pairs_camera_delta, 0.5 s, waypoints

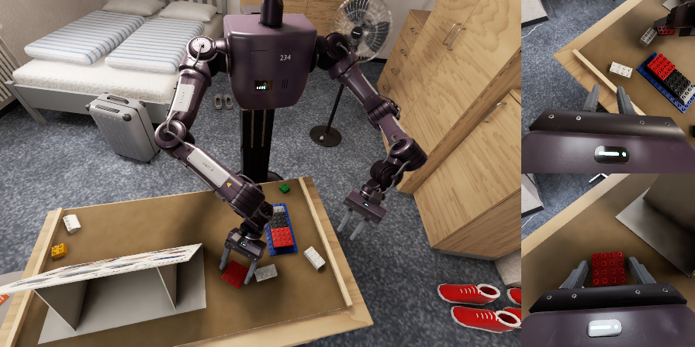R -77 297 721, -34 92 20, -88 -39 27, 76. L 264 179 729, -44 86 26, -78 -51 36, 32. Base. Camera 781, 5 -64 -77

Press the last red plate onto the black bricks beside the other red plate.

R: position x=+0 y=+2 z=+3 rotation rx=+0.0 ry=+0.0 rz=-0.1 grip=-40 | L: position x=+0 y=+0 z=+0
